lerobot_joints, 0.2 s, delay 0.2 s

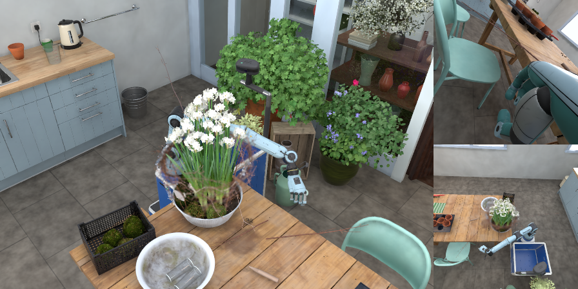R joints -118 11 72 26 -49 54 84, -24 776 745, 7 13 -99, 51 85 15, 11, tips 20 36 128, 21 77 129, 7 52 89, -12 48 79, -25 46 71. Camera 1387 1599 2360, -54 -58 -61, -73 69 0
{"j1.pos": -118.0, "j2.pos": 11.5, "j3.pos": 72.5, "j4.pos": 26.2, "j5.pos": -48.9, "j6.pos": 53.5, "j7.pos": 83.5, "grip.pos": 10, "thumb_x.pos": 20.4, "thumb_y.pos": 35.5, "thumb_z.pos": 127.6, "index_x.pos": 20.9, "index_y.pos": 76.8, "index_z.pos": 129.5, "middle_x.pos": 7.3, "middle_y.pos": 51.7, "middle_z.pos": 88.7, "ring_x.pos": -11.8, "ring_y.pos": 47.7, "ring_z.pos": 79.0, "little_x.pos": -25.1, "little_y.pos": 46.5, "little_z.pos": 71.2}

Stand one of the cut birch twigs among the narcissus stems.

{"j1.pos": -120.7, "j2.pos": 22.0, "j3.pos": 66.1, "j4.pos": 18.9, "j5.pos": -52.7, "j6.pos": 69.3, "j7.pos": 100.6, "grip.pos": 9, "thumb_x.pos": 20.5, "thumb_y.pos": 35.5, "thumb_z.pos": 126.9, "index_x.pos": 20.8, "index_y.pos": 76.8, "index_z.pos": 129.5, "middle_x.pos": 7.2, "middle_y.pos": 51.8, "middle_z.pos": 88.9, "ring_x.pos": -11.9, "ring_y.pos": 47.8, "ring_z.pos": 79.1, "little_x.pos": -25.4, "little_y.pos": 46.5, "little_z.pos": 71.5}
